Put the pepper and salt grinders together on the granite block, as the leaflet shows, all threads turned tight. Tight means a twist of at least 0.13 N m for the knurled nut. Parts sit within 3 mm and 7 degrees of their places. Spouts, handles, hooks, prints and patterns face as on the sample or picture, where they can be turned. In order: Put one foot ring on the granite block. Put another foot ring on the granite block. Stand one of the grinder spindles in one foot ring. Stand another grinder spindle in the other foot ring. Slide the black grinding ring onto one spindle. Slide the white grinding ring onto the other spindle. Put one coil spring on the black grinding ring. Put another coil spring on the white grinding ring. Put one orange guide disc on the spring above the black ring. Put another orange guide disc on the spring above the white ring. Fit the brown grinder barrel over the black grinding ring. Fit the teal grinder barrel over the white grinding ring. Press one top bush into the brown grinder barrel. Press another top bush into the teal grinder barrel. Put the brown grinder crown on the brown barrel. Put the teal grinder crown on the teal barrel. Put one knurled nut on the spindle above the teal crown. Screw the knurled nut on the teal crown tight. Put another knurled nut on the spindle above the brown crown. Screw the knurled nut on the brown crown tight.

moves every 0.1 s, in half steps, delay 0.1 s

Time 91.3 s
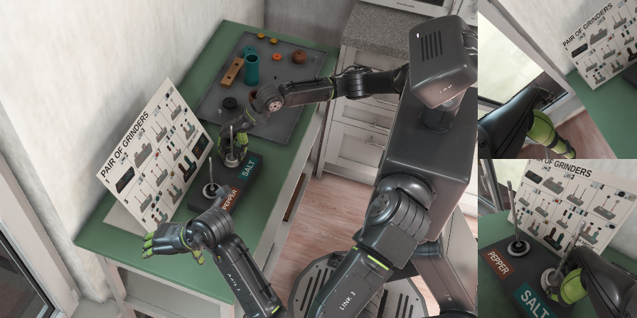C552 R490812499495593463401499512020t516521624i515568625m507545563r490543556l478542550e589777540 L462767392501600500593499463096t515512623i521394624m504394625r487393622l472396602e527756333

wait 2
Rt500508499i501493499
R502502502t500501500i500501500
R502494502t500498500i500502500
R502486502t500496500i500504500
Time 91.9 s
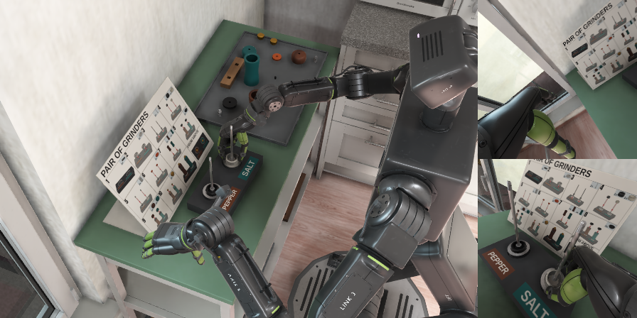C552 R490812499495593463401500512022t516520625i515569625m507545563r490543556l478542550e589777540 L462767392501600500593499463096t515512623i521394624m504394625r487393622l472396602e527756333

R502480502t500493500i500508500m500499503r500499502l500499501
R502478502t499495500m500499506r500497503l501498505
Rt499498500r500498506l500499504
Rt499501500m500500506r500499504l501498504
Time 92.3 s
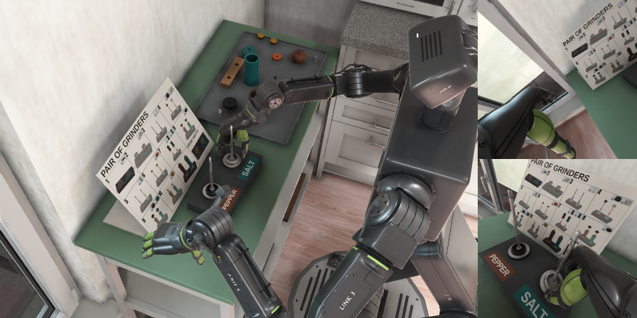C552 R490808499495593463401500512031t516514625i514577625m507544567r490540559l478540554e588776541 L462767392501600500593499463096t515512623i521394624m504394625r487393622l472396602e527756333

Rm499500505l500499504
Rm499500505r500500502l501499504
R502494502t500506500i501495500r500500504
R503480506r500500504
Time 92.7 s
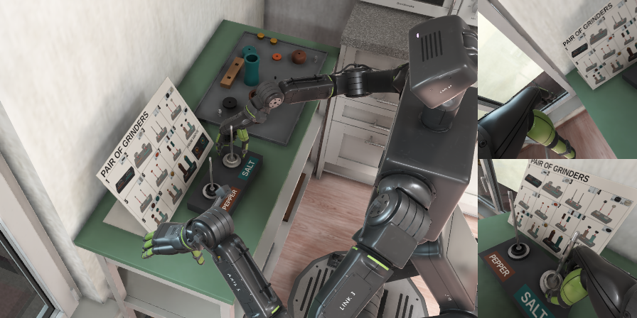C552 R490808499495593463401500512030t515516625i515578625m506544573r490540563l479539558e588776541 L462767392501600500593499463096t515512623i521394624m504394625r487393622l472396602e527756333

R501468516t500505500i500495500
R494472546500506502500t500505500i500496500
R487484577500512502500t500504500i500496500
R485500596500516502500t500501500i500499500
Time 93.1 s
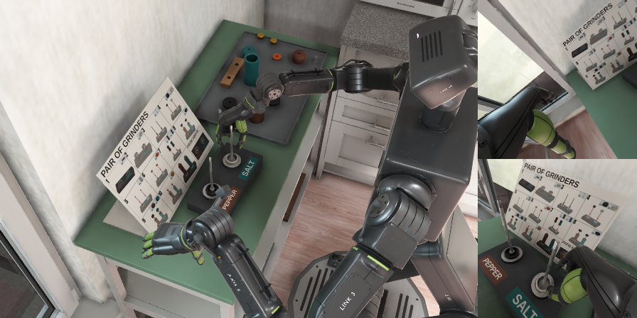C552 R489803506494593463401499515020t515523625i515572625m506544574r490540566l479539559e588774543 L462767392501600500593499463096t515512623i521394624m504394625r487393622l472396602e527756333

R484510604501520504500t500507498i500493499m500500499r500500499
R484516606501522504500t500504499i500497500m501500500r500501500
R484518604503520504500t500509498i500492498m500500498r500501498l500501499
R484518602503520504500t500501500i500499500m500500501r500500501l500501500
